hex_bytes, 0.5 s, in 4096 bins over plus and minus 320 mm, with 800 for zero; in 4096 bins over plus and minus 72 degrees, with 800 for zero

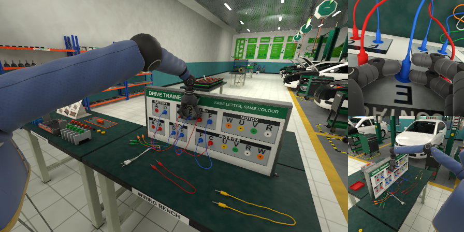R 107 385 1000, 4 99 9, -91 0 42, 14, tips 0 -20 159, 15 17 159, -15 16 159. Base. Camera 642, 0 34 94, 100 -1 0

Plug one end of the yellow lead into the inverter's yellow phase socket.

9587BD7367F8800793D5E8008007FA8008008008008047FF7FF7FF7FE
